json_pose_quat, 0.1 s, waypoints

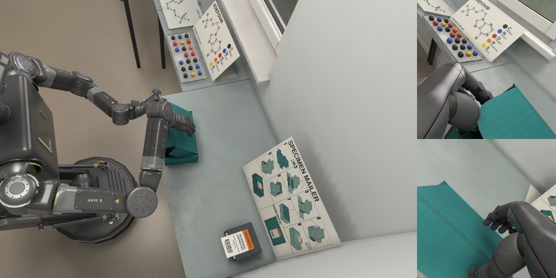R 527 -37 176, -18 0 -98, 98 2 -18, 73, tips 14 1 124, 21 89 126, 4 89 126, -13 90 122, -27 91 108. L 527 105 123, 82 -38 -43, -42 -91 0, 2, tips 15 -34 124, 21 -51 126, 7 -51 125, -12 -54 120, -27 -51 109. Base. Camera 394 -531 1200, 22 37 -90, 95 -31 10
{"right": {"position": [0.527, -0.037, 0.176], "rotation": [0.064, -0.698, -0.710, 0.065], "gripper": 0.073, "thumb": [0.014, 0.001, 0.124], "index": [0.021, 0.089, 0.126], "middle": [0.004, 0.089, 0.126], "ring": [-0.013, 0.090, 0.122], "little": [-0.027, 0.091, 0.108]}, "left": {"position": [0.527, 0.105, 0.123], "rotation": [0.113, 0.826, -0.182, 0.521], "gripper": 0.002, "thumb": [0.015, -0.034, 0.124], "index": [0.021, -0.051, 0.126], "middle": [0.007, -0.051, 0.125], "ring": [-0.012, -0.054, 0.120], "little": [-0.027, -0.051, 0.109]}, "base": [0.000, 0.000, 0.000]}

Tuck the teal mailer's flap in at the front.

{"right": {"position": [0.527, -0.038, 0.173], "rotation": [0.061, -0.700, -0.708, 0.063], "gripper": 0.058, "thumb": [0.016, 0.007, 0.125], "ring": [-0.013, 0.089, 0.122], "little": [-0.027, 0.092, 0.109]}, "left": {"position": [0.528, 0.105, 0.124], "rotation": [0.113, 0.828, -0.180, 0.519], "gripper": 0.004, "thumb": [0.015, -0.035, 0.124], "index": [0.022, -0.059, 0.127], "middle": [0.007, -0.054, 0.125], "ring": [-0.012, -0.055, 0.120], "little": [-0.027, -0.052, 0.109]}, "base": [0.000, 0.000, -0.001]}
